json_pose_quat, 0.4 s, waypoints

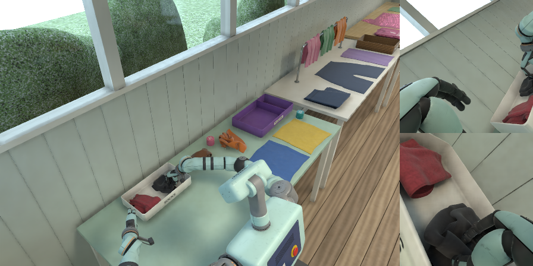R 713 -123 41, 3 1 -100, 94 34 4, 12, tips 12 28 104, 18 52 105, 3 53 105. L 564 238 206, 50 -36 -79, -65 45 -62, 52, tips 13 -7 105, 18 -72 105, 3 -72 105. Base. Camera -223 630 1267, 55 -59 -59, -76 -65 -5
{"right": {"position": [0.713, -0.123, 0.041], "rotation": [0.011, 0.574, 0.819, 0.015], "gripper": 0.012, "thumb": [0.012, 0.028, 0.104], "index": [0.018, 0.052, 0.105], "middle": [0.003, 0.053, 0.105]}, "left": {"position": [0.564, 0.238, 0.206], "rotation": [0.148, -0.437, 0.838, -0.290], "gripper": 0.052, "thumb": [0.013, -0.007, 0.105], "index": [0.018, -0.072, 0.105], "middle": [0.003, -0.072, 0.105]}, "base": [0.000, 0.000, 0.000]}

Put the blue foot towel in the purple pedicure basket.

{"right": {"position": [0.713, -0.123, 0.044], "rotation": [0.006, 0.573, 0.819, 0.007], "gripper": 0.023, "thumb": [0.013, 0.022, 0.105], "index": [0.018, 0.056, 0.106], "middle": [0.003, 0.058, 0.105]}}
